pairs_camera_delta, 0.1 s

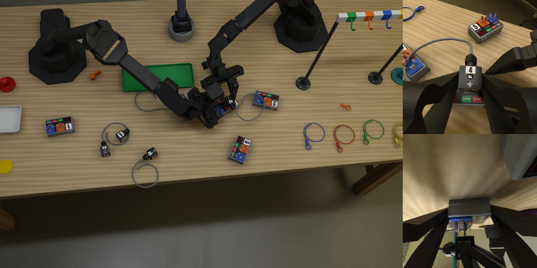R 56 -90 1563, 58 -3 81, -48 -82 32, 55. L 95 -115 1532, 26 83 49, -88 42 -24, 27. Camera 1412, 7 -40 -92

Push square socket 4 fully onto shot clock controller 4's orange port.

R: position x=+0 y=+0 z=+0 grip=-5 | L: position x=+1 y=+0 z=+0 rotation rx=+0.0 ry=+0.1 rz=-0.2 grip=-4
